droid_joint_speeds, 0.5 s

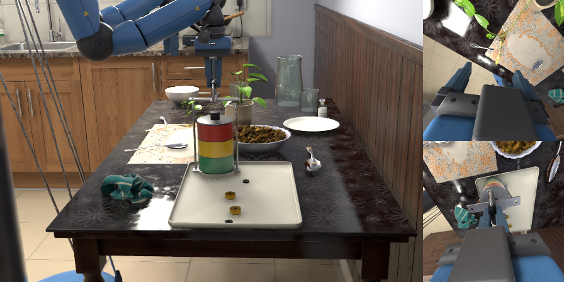R joints -2 12 102 0 -114 -64, 494 -198 259, -1 0 -100, 92 -40 -1, 15. L joints 16 18 96 0 -115 -16, 515 343 281, 0 0 -100, 0 -100 0, 94. Torso joints 834. Base. Camera 45 -1526 525, 30 91 -29, 95 -32 -3

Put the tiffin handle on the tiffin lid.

[0.03, -0.02, 0.01, 0.00, 0.01, -0.03, 1.00, 0.00, 0.00, 0.01, 0.00, 0.00, 0.00, 0.00, 0.000, 0.000, 0.000, 0.000]
